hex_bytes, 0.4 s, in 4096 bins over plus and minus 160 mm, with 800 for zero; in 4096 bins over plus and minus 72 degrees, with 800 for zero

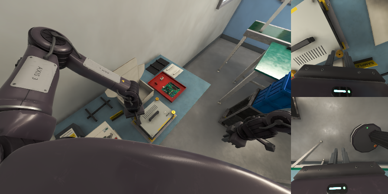R 437 608 112, -1 100 0, -63 -1 -77, 12. L -65 660 252, 0 100 0, -97 0 -25, 31. Base. Head 10 58. Camera 740, 0 85 53, 100 0 0

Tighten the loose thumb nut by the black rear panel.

800800800800800800E2E806804811805803671B85800800800800800
